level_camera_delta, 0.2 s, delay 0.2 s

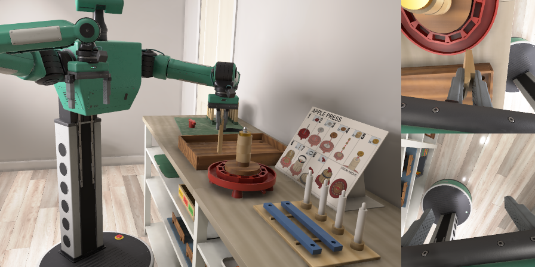R -323 209 1100, 0 100 0, -64 0 -77, 110. L 94 332 1375, -1 100 0, -100 -1 -6, 13. Base. Camera 530, 1 26 97, 100 -5 0

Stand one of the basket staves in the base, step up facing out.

R499500499500500500500 L500505408499502500487 B500500500
